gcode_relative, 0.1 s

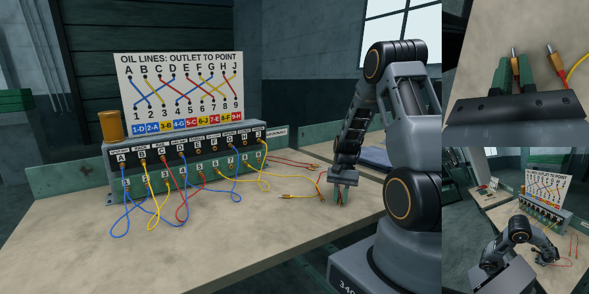R -92 -290 19, 35 27 -90, 59 -81 -1, 15. Base. Camera 550 180 452, -38 -88 -30, -91 41 -5

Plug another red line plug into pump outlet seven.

G91 G1 X2.0 Y-2.2 Z15.0 A-0.5 B-0.2 C-1.0 S0.0
